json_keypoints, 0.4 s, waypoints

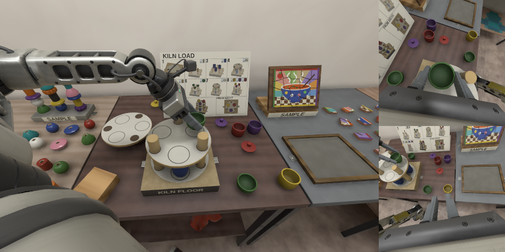R 399 -166 275, 41 50 -77, 77 -64 -1, 19. L 420 213 180, 39 -46 -80, -77 -64 0, 57. Base. Head 32 43. Camera 111 44 474, 63 39 -68, 53 -85 0
{"right": {"points": [350.4, -225.9, 367.1, 383.9, -153.6, 275.3, 414.2, -178.7, 275.0]}, "left": {"points": [373.1, 268.2, 275.8, 390.4, 188.2, 180.0, 449.1, 237.3, 180.2]}, "base": [0.0, 0.0, 0.000], "head": [0.555, 0.742]}

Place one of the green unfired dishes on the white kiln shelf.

{"left": {"points": [373.4, 270.3, 257.0, 392.1, 190.4, 162.2, 447.6, 236.9, 161.7]}, "head": [0.556, 0.739]}
